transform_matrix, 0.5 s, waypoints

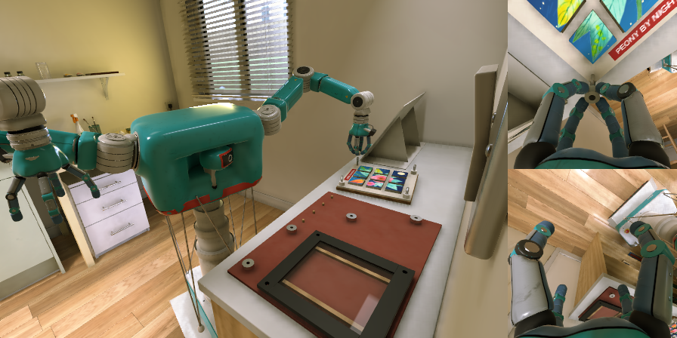R 272 -410 233, 0 0 -100, 0 100 0, 120, tips 0 -67 123, 66 0 123, 0 66 123, -66 0 123. L 242 612 82, 0 0 -100, 37 -93 0, 18, tips 0 15 123, 16 0 123, 0 -16 124, -16 0 123. Base. Camera 889 -309 472, -79 48 -38, 54 83 -8
right matrix: -1.000 0.000 -0.001 0.272 0.000 1.000 0.005 -0.410 0.001 0.005 -1.000 0.233; gripper: 0.120; thumb: 0.000 -0.067 0.123; index: 0.066 0.000 0.123; middle: 0.000 0.066 0.123; ring: -0.066 0.000 0.123
left matrix: 0.929 0.370 0.002 0.242 0.370 -0.929 0.001 0.612 0.002 0.000 -1.000 0.082; gripper: 0.018; thumb: 0.000 0.015 0.123; index: 0.016 0.000 0.123; middle: 0.000 -0.016 0.124; ring: -0.016 0.000 0.123
base: 0.000 0.000 0.000

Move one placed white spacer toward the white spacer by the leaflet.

right matrix: -1.000 0.000 -0.001 0.272 0.000 1.000 0.000 -0.410 0.001 0.000 -1.000 0.233; index: 0.066 0.000 0.124; middle: 0.000 0.066 0.124; ring: -0.066 0.000 0.124
left matrix: 0.929 0.370 0.002 0.242 0.370 -0.929 0.001 0.611 0.002 0.000 -1.000 0.086; gripper: 0.030; thumb: 0.000 0.022 0.123; index: 0.021 0.000 0.123; middle: 0.000 -0.021 0.123; ring: -0.022 0.000 0.123
